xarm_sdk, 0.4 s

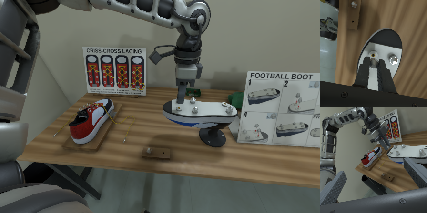R 299 -191 340, 28 95 -16, 88 -32 -37, 110. L 431 98 218, 0 0 -100, 95 32 0, 16. Base. Camera 119 35 428, 72 32 -62, 41 -91 0
right.set_servo_cartesian([298.6, -191.2, 339.8, -113.5, -66.5, 5.4])
right.set_gripper_position(850)
left.set_servo_cartesian([430.9, 97.9, 218.1, 179.7, -0.1, 108.4])
left.set_gripper_position(120)
base.move(0.0, 0.0, 0.0)

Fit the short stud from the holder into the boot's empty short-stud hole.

right.set_servo_cartesian([298.8, -191.0, 339.5, -113.5, -66.5, 5.4])
left.set_servo_cartesian([430.0, 97.5, 198.7, 179.7, 0.0, 108.2])
left.set_gripper_position(0)
